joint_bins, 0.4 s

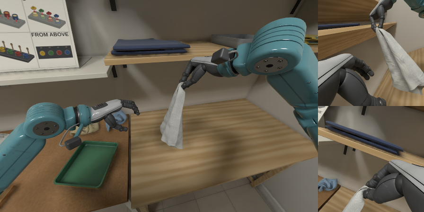R joints 81 56 -40 133 65 -86 76, 460 -170 460, 26 42 -87, 96 -6 26, 0, tips 16 41 125, 22 49 125, 7 47 124. L joints 51 37 -37 124 67 -56 14, 449 29 341, 12 -54 -84, -56 66 -50, 58, tips 15 -10 125, 21 -83 126, 4 -83 126. Torso joints 325. Base. Head -12 38. Camera 146 -18 633, 77 -16 -62, -21 -98 0

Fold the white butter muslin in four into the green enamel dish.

145 116 123 124 126 109 128 1 128 128 128 128 128 128 128 128 128 108 138 139 131 130 131 156 154 128 128 128 128 128 128 128 128 128 128 128 128 128 128 128
